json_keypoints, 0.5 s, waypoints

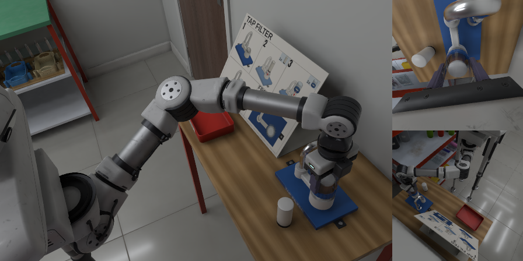R 793 -165 130, 1 0 -100, 100 3 1, 57. Camera 394 -480 840, 21 66 -72, 89 -44 -14
{"arm": {"points": [792.5, -165.4, 250.4, 754.9, -166.5, 130.1, 832.0, -164.3, 130.7]}}

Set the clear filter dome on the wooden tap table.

{"arm": {"points": [790.1, -163.1, 315.2, 757.5, -163.6, 194.9, 825.1, -162.9, 195.6]}}
